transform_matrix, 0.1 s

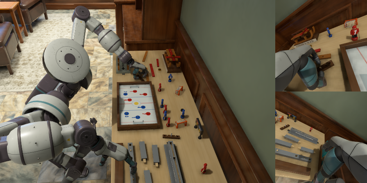R 543 -400 231, 0 0 -100, 100 0 0, 119, tips 21 -14 152, 30 130 154, 6 130 155. L 501 590 7, 7 -4 -100, -79 -61 -3, 17, tips 24 -32 134, 26 -85 135, 8 -54 93. Base. Camera 711 -965 1127, -12 77 -63, 99 16 2
right matrix: 0.001 1.000 0.000 0.543 1.000 -0.001 0.000 -0.400 0.000 0.000 -1.000 0.231; gripper: 0.119; thumb: 0.021 -0.014 0.152; index: 0.030 0.130 0.154; middle: 0.006 0.130 0.155
left matrix: 0.608 -0.791 0.068 0.501 -0.790 -0.611 -0.043 0.590 0.076 -0.027 -0.997 0.007; gripper: 0.017; thumb: 0.024 -0.032 0.134; index: 0.026 -0.085 0.135; middle: 0.008 -0.054 0.093
base: 0.000 0.000 0.000

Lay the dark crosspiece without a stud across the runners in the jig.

right matrix: 0.000 1.000 0.000 0.543 1.000 0.000 0.000 -0.400 0.000 0.000 -1.000 0.231
left matrix: 0.608 -0.791 0.068 0.501 -0.790 -0.611 -0.044 0.591 0.076 -0.027 -0.997 0.004; thumb: 0.024 -0.031 0.134; index: 0.025 -0.084 0.135; middle: 0.008 -0.055 0.093
